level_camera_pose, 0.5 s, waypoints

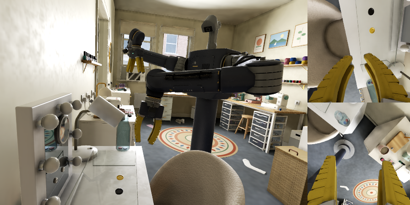R -129 -7 1139, 0 100 0, -67 0 74, 110. L -20 259 622, -14 99 -9, -98 -15 -12, 31. Camera 446, 1 16 99, 100 -7 0
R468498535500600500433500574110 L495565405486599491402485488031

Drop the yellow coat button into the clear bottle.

L482577382480598490403479488030
